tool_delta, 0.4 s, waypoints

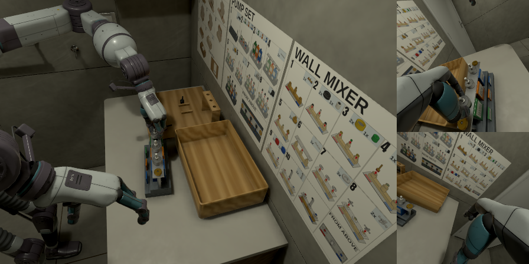R -183 501 264, 1 100 0, 99 -1 12, 119, tips 21 -14 152, 30 130 154, 6 130 154. L -152 673 703, -1 100 0, -70 -1 72, 14, tips 22 -34 153, 23 -82 155, 9 -55 79. Camera 1711, 2 69 72, 100 -2 0

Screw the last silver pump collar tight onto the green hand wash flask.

R500500500t500500500i500500500m500500500 L501500499500501448502t499501500i500498500m500501501
